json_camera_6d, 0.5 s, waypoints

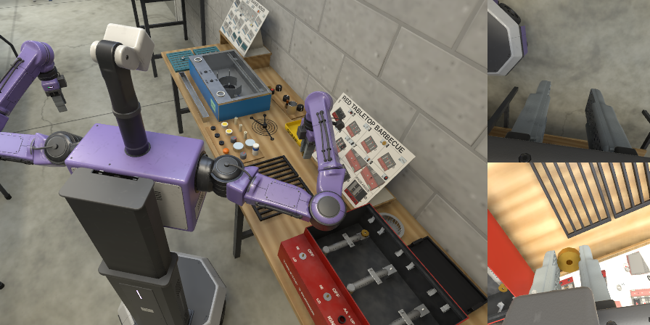R 223 -37 1098, -5 69 73, -17 -72 67, 24. L -699 -221 1177, -5 68 73, -42 -67 61, 40. Base. Camera 1052, 5 -69 -73
{"right": {"position": [0.223, -0.037, 1.098], "rotation": [-0.984, 0.094, -0.151, -0.172, -0.722, 0.670], "gripper": 0.024}, "left": {"position": [-0.699, -0.221, 1.177], "rotation": [-0.905, 0.280, -0.321, -0.423, -0.673, 0.607], "gripper": 0.040}, "base": [0.000, 0.000, 0.000]}

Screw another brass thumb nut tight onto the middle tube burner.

{"right": {"position": [0.355, 0.085, 1.005], "rotation": [-0.921, -0.312, 0.232, 0.386, -0.660, 0.645], "gripper": 0.021}, "left": {"position": [-0.699, -0.221, 1.176], "rotation": [-0.905, 0.279, -0.321, -0.423, -0.674, 0.606], "gripper": 0.040}, "base": [0.000, 0.000, 0.000]}
